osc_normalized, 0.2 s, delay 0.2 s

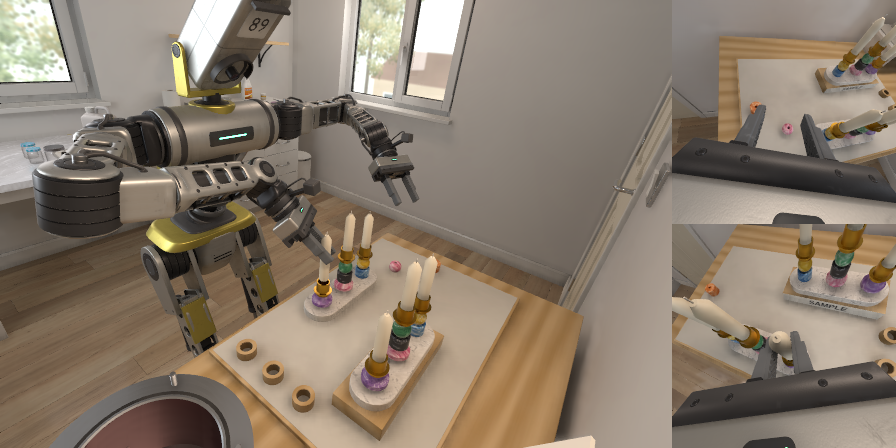R 414 -1 984, 60 36 -71, 52 -85 0, 19. L 421 303 1021, 74 -27 -61, -34 -94 0, 50. Base. Camera 782 -468 1372, -53 70 -47, 77 63 7

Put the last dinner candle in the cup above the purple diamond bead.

[0.000, 0.000, -0.035, 0.000, 0.000, 0.000, 1.00, 0.000, 0.000, 0.000, 0.000, 0.000, 0.000, 0.09, 0.000, 0.000, 0.000]
